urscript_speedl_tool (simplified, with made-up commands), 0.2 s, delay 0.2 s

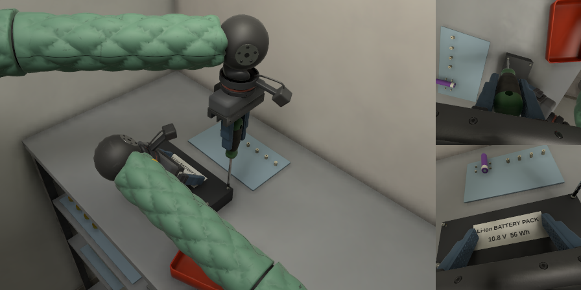R -59 642 633, 53 65 54, 72 0 -70, 100. L 50 503 582, 0 100 0, -66 0 -75, 32. Base. Camera 698, 2 67 74, 100 -4 0

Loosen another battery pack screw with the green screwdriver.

right: speedl(in_tool([0.000, 0.000, 0.000, 0.00, 0.00, 0.00]), a=5)
right: rq_move(22)
left: speedl(in_tool([0.001, 0.009, 0.002, 0.00, 0.00, 2.04]), a=5)
left: rq_move(255)
set_base([0.000, 0.000, 0.00])
